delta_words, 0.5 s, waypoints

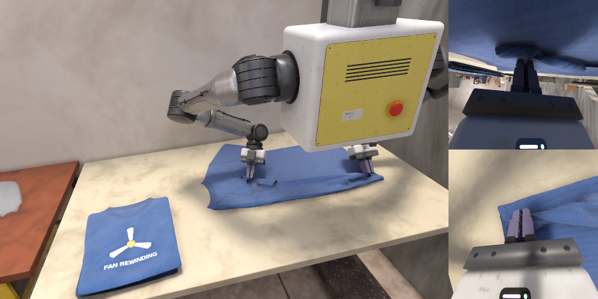R 530 651 939, 14 76 -63, -98 0 -22, 4. L 68 649 942, -20 78 -59, 95 0 -32, 4. Base. Camera 688, -3 49 87, 100 6 0

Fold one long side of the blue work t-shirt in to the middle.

R right 3 up 13 near 11 tipnear 4 tipright 1 close 3 L up 32 near 19 tipnear 4 ccw 1 tipleft 1 close 4
